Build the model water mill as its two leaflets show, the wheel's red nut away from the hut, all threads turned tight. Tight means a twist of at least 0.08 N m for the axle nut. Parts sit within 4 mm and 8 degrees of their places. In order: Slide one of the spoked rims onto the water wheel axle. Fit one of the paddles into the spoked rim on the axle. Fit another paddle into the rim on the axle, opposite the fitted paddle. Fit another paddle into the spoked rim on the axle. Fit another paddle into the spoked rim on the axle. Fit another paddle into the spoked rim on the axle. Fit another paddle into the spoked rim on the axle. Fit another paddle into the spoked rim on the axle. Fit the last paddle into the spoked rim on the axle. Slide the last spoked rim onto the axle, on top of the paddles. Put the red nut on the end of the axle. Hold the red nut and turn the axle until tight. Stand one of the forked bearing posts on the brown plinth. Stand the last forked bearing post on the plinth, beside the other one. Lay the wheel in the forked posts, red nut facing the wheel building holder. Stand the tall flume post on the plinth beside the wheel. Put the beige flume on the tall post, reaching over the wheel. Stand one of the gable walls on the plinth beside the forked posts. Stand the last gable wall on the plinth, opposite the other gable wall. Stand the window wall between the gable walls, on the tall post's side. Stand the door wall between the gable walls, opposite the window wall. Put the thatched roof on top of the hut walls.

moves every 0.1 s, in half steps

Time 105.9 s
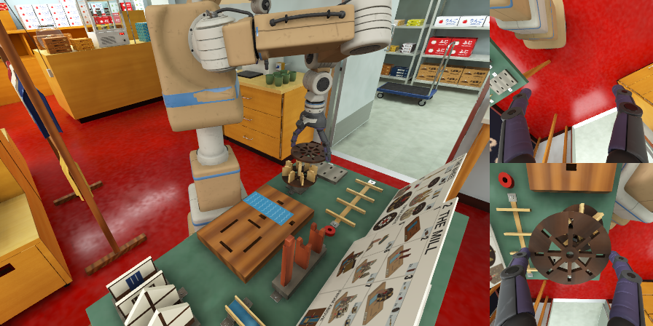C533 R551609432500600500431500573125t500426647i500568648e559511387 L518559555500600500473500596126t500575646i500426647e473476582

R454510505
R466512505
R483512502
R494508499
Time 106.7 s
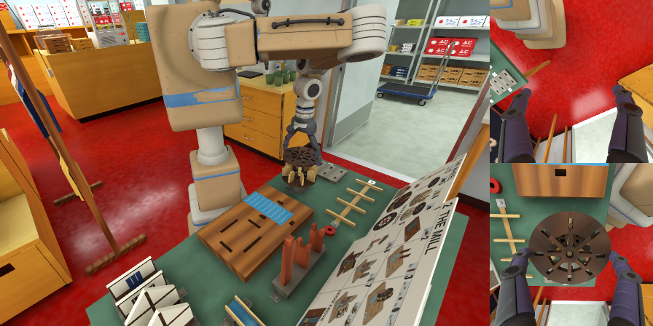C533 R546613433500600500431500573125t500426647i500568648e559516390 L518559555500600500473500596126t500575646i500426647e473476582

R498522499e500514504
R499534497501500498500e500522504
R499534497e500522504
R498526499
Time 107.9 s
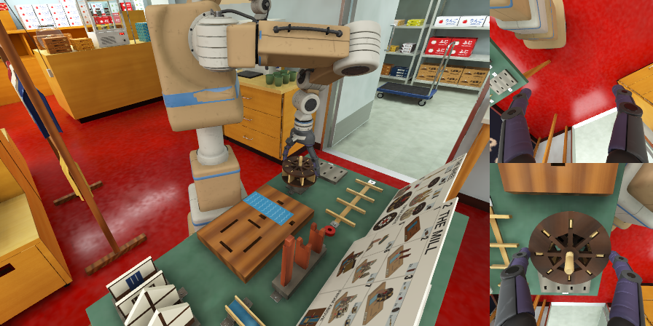C533 R546624433500600500431500573125t500426647i500568648e559523392 L518559555500600500473500596126t500575646i500426647e473476582

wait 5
R499500497
hold
hold
Rt500509503i500486503
Rt500503501i500495501
Rt500499499i500501500
Rt500497498i500503500
Rt500495497i500505499
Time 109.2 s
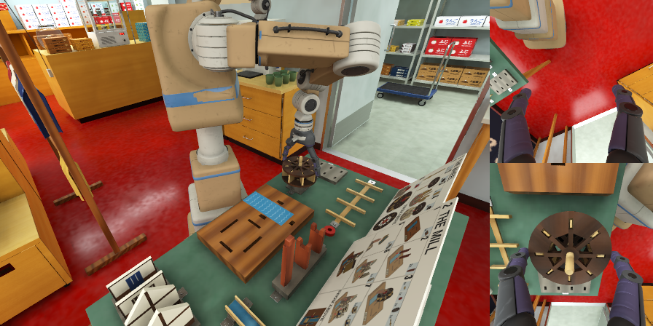C533 R546624433501600500431500573126t500424645i500571647e559523392 L518559555500600500473500596126t500575646i500426647e473476582

Rt500490494i500512494
Rt500494497i500510495
Rt500497498
hold
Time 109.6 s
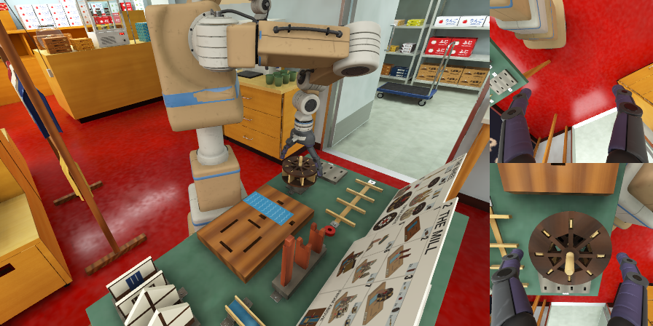C533 R546624433501600500431500573126t500417641i500582642e559523392 L518559555500600500473500596126t500575646i500426647e473476582

hold
Ri500501499
hold
R496494498
R497476496
R500456496t500506504i500496503
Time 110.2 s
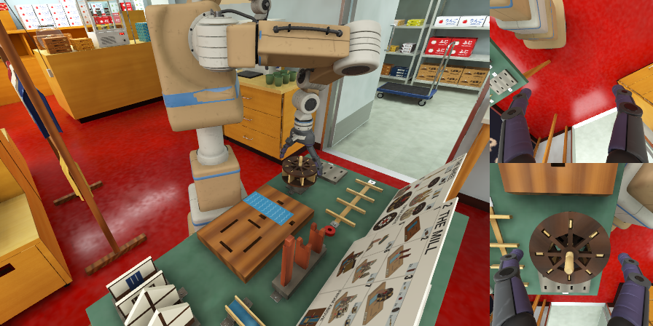C533 R546622433501600500431500573126t500417641i500583641e559522391 L518559555500600500473500596126t500575646i500426647e473476582

R499444488t500512505i500490505
R501442476499502502500t500511505i500489505
R507452443499506506500t500508502i500489503
R514466410496512512500i500488501
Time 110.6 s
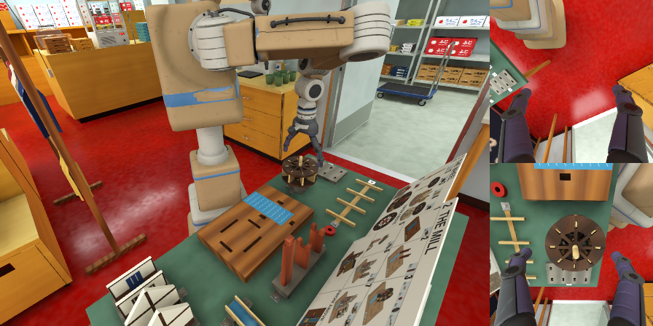C533 R547611428499600500433499574126t500429646i500572646e559514383 L518559555500600500473500596126t500575646i500426647e473476582

R518490385492520519500t500503500i500487500e481486395
R520512380489526521500t500506500i500488500e477502406
R524528382488532523500t500510500i500488500e476514426
R528542383485536524500t500510500i500488500
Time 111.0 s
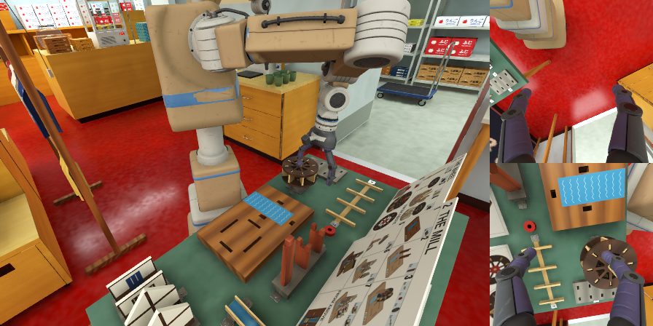C533 R551613403484599496448495585102t500437646i500556647e554514363 L518559554500600500473500596126t500575646i500426647e473476582

R532550392483534523500t500508500i500488500
R533560398484532518500t500507500i500488500
R531564415487526511500t500507500i500488500e496552500
R526566430490520506500t500508500i500488500
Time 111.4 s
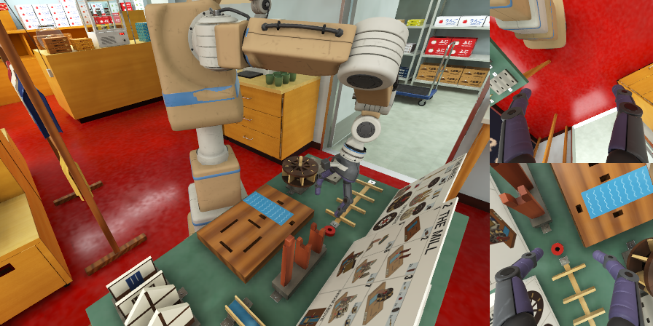C533 R557625382468595492469498595077t500447646i500541647e552522359 L519559554500600500473500596126t500575646i500426647e473476582

R515556458495512502500t500509500i500495500
R507540486t500509500i500495500e500538513
R498522499t500509500e497528505
R496508503t500510500i500497500
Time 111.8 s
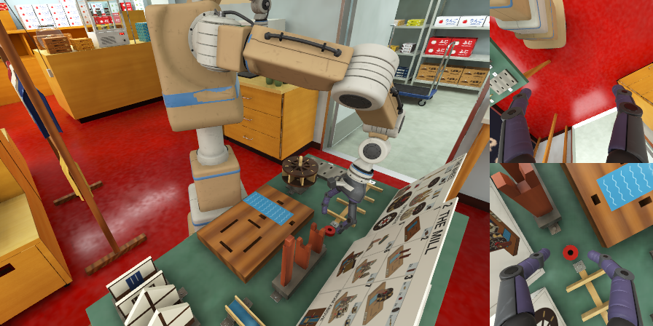C533 R559635377466594491474500597058t500459646i500534647e551530361 L519559554500600500473500596126t500575646i500426647e473476582

Rt500501499i500496499
Rt500504499i500490498
R498498499i500498500
R498498499t500508499i500494499
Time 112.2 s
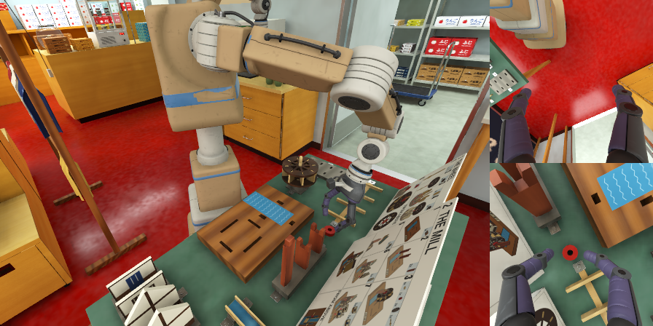C533 R559635377467594491474500597046t500465646i500527645e551531361 L518559554500600500473500596126t500575646i500426647e473476582

Rt500503500i500505501
Rt500501501
hold
hold
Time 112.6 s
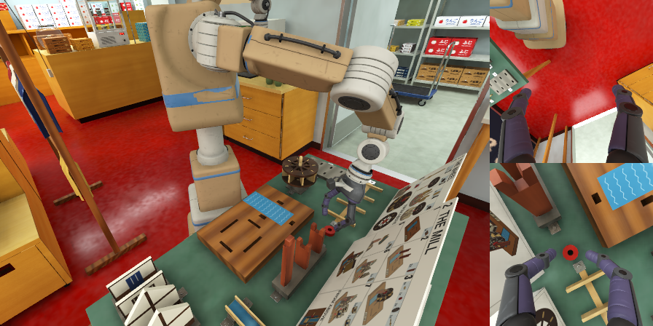C533 R559635377467594491474500597047t500468646i500531646e551531361 L518559554500600500473500596126t500575646i500426647e473476582

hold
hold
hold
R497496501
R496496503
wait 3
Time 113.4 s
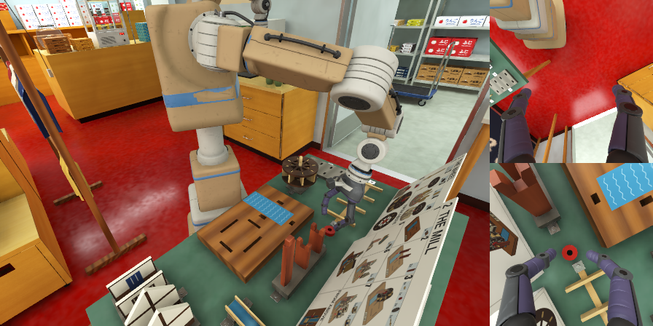C533 R559635377467594491474500597047t500468646i500532646e551530361 L518559554500600500473500596126t500575646i500426647e473476582

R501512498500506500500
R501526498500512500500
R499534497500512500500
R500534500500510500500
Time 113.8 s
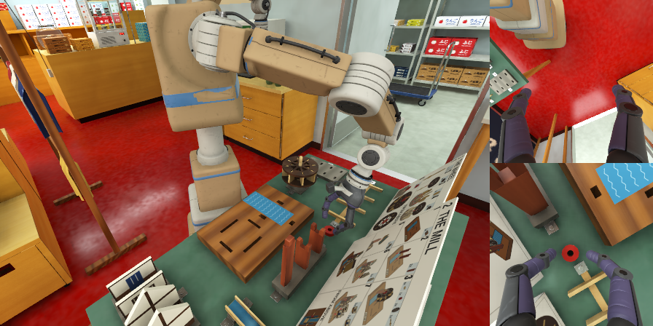C533 R560640377466594493480500598047t500468646i500532646e551534362 L519559554500600500473500596126t500575646i500426647e473476582

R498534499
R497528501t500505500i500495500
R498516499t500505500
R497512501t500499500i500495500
